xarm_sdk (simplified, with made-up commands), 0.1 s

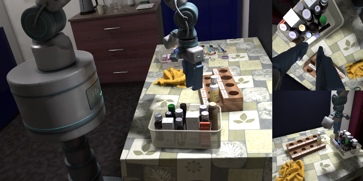R 546 -18 170, 0 0 -100, -54 84 0, 29. Base. Camera 582 -922 625, -23 86 -45, 97 18 -15
arm.set_servo_cartesian([545.7, -17.8, 170.3, 179.9, 0.3, -147.2])
arm.set_gripper_position(277)
base.move(0.0, 0.0, 0.0)

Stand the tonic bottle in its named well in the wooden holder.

arm.set_servo_cartesian([522.3, -51.6, 156.8, 179.8, -0.2, -142.1])
base.move(0.0, 0.1, 0.0)
